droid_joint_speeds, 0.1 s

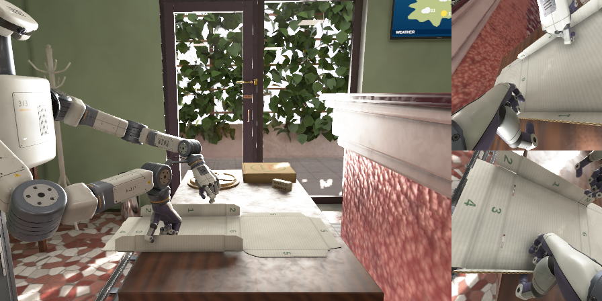R joints 51 22 -69 88 55 -82 -6, 495 -55 834, -19 -40 -89, 39 81 -45, 28, tips 16 17 107, 16 76 107, 6 44 72, -9 41 64, -21 39 58. L joints 57 43 -70 82 75 -46 -31, 633 195 879, 17 10 -98, -50 86 0, 29, tips 16 -17 107, 16 -78 108, 6 -44 74, -10 -40 66, -21 -39 60. Torso joints 750. Base. Camera 718 -921 1282, -1 98 -18, 100 1 -1

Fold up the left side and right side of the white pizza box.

[0.07, -0.09, -0.02, -0.19, 0.00, -0.05, -0.05, 0.72, 0.000, 0.000, 0.000, 0.000, 0.000, 0.000, 0.000, 0.000, 0.011, 0.000, 0.000, 0.000, 0.000, 0.000, 0.000, -0.17, -0.20, 0.35, -0.62, 0.61, 0.54, -1.00, 0.70, 0.000, 0.000, 0.000, 0.000, 0.000, 0.000, 0.000, 0.000, 0.000, 0.000, 0.000, 0.000, 0.000, 0.000, 0.000, 0.000, 0.000, 0.000, 0.00]
